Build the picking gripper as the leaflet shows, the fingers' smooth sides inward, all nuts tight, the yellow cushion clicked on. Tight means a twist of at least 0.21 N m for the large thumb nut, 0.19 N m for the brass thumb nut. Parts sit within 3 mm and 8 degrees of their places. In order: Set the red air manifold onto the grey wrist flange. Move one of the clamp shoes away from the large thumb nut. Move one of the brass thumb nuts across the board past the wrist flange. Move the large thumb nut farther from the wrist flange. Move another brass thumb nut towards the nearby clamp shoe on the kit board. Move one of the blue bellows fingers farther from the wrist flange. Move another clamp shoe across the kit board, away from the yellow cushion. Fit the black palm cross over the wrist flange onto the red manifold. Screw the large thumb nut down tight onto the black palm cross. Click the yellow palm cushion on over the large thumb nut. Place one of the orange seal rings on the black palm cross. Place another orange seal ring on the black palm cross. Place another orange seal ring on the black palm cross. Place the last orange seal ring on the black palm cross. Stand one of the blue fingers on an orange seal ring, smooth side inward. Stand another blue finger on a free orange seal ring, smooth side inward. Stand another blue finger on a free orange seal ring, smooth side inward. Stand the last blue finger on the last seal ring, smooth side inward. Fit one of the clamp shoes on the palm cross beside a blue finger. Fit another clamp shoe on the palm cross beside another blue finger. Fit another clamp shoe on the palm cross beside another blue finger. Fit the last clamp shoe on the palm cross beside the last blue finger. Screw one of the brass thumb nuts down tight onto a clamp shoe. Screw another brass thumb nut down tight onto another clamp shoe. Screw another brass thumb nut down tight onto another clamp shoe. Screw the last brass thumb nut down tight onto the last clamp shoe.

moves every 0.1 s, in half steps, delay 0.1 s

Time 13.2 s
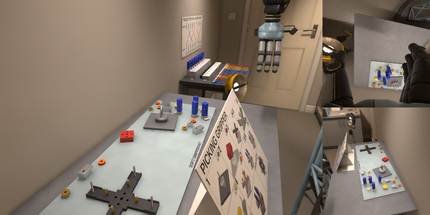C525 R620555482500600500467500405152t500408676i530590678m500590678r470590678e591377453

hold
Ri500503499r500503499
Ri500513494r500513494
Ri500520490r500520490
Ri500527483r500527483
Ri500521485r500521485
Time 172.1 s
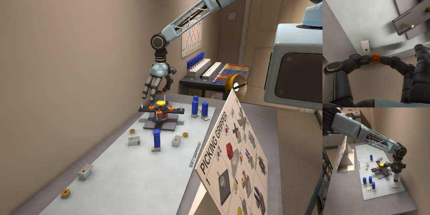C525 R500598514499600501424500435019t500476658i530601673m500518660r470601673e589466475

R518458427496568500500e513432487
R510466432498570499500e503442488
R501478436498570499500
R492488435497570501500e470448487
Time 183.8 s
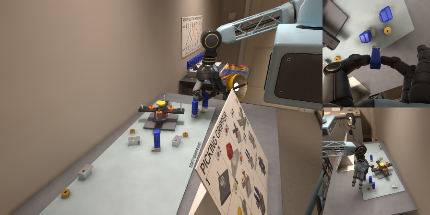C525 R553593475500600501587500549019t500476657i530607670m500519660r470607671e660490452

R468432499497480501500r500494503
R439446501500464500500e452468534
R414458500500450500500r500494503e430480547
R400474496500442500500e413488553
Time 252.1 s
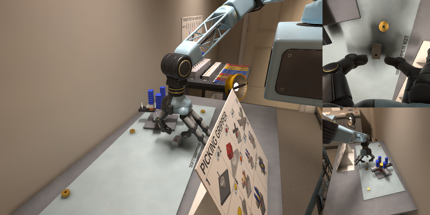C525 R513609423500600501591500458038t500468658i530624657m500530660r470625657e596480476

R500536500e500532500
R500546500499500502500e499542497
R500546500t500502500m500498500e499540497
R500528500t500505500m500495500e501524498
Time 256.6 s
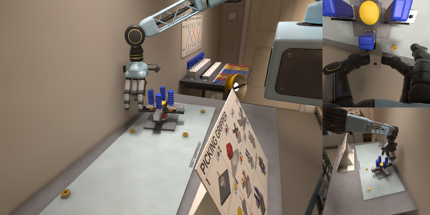C525 R474587470501600500480500402021t500475657i530595677m500519660r470594677e579473476

R511508521
R503506507e504510500
R500508500
R501512498
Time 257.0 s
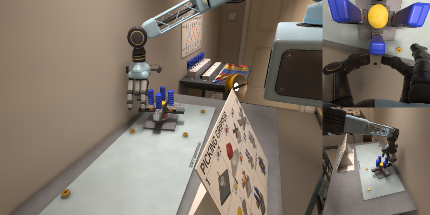C525 R476589473501600500480501402021t500475657i530595677m500519660r470594677e581473476

R500512500
R498514499
R500510500
R500508500
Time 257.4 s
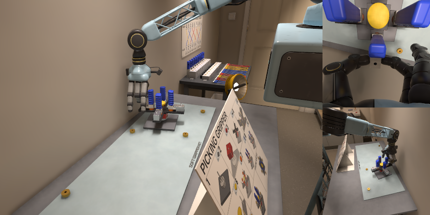C525 R476592473501600501480501402021t500475657i530595677m500519660r470594677e581475476

R500510500
R498512499
R498518499
R500522500e497520501
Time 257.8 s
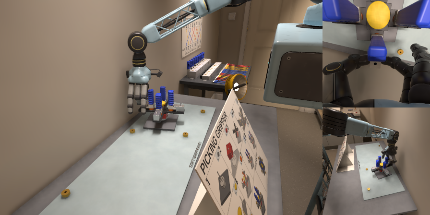C525 R476594473501600501480501402021t500475657i530595677m500519660r470594677e580476476

R500526500
R500524500
R500522500
R500514500500500500500
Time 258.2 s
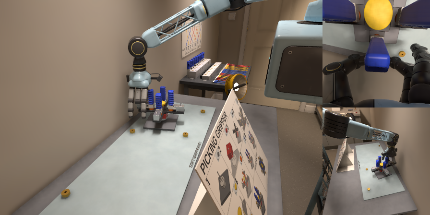C525 R476599473501600500480501402021t500475657i530595677m500519660r470594677e579480476

hold
R500502500
hold
hold
hold
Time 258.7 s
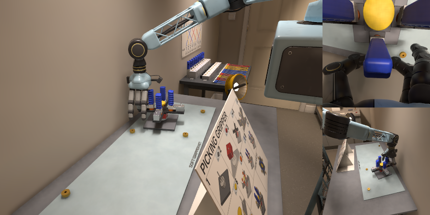C525 R476601473501600500480500402021t500475657i530595677m500519660r470594677e579481476

R500502500
R500506500
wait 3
Rt500502500m500496499
R500502500t500500501m500499500
Rt500499500m500501500
hold
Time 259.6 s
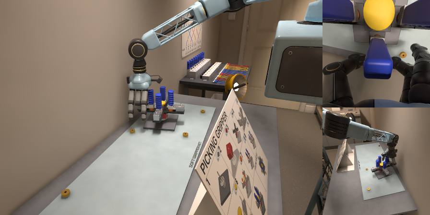C525 R476601473501600500480501402022t500475657i530595677m500520660r470594677e578481476

Rt500499500m500501500
R500496500t500498500
R501478498t500494501i500502499m500505500r500502499e506492501
R500462500t500492500i500516491m500509500r500516491
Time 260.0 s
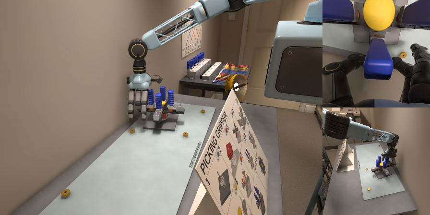C525 R476601473501600500480501402025t500473657i530595677m500522660r470594677e578481476

R500450500t500495500i500517491r500519489
R499448497t500501500i500516490m500501500r500519488e507468500
R491458483500494500500t500502500i500514490m500500501r500516489e498476499
R483472466500488500500i500512491m500499500r500511492e487488499
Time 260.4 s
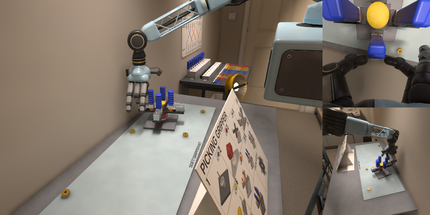C525 R476591473501600501480501402037t500468657i530613666m500528660r470615665e580475476

R472488441498480499500i500509493r500507494e469496498
R465502426498476499500i500504496e460500497
R462518419499474502500i500502498r500502498e455514497
R463528422499474502500r500504496e454520496
